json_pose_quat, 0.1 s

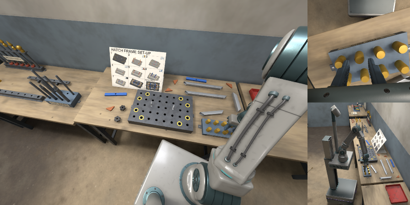R 400 -111 89, -1 0 -100, -11 99 0, 37. Base. Head 26 56. Camera -13 182 725, 50 25 -83, 44 -90 0
{"arm": {"position": [0.400, -0.111, 0.089], "rotation": [0.004, 0.053, -0.999, -0.001], "gripper": 0.037}, "base": [0.000, 0.000, 0.000], "head": [0.461, 0.976]}

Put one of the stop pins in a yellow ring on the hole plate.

{"arm": {"position": [0.401, -0.111, 0.080]}}
